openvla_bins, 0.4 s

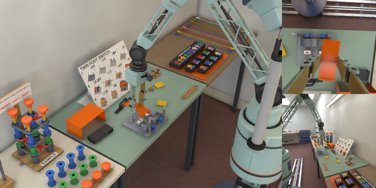R -20 60 2080, -3 81 58, -66 42 -62, 57. Base. Camera 1443, 1 -81 -59

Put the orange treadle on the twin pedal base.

164 111 183 128 116 119 68 128 128 128
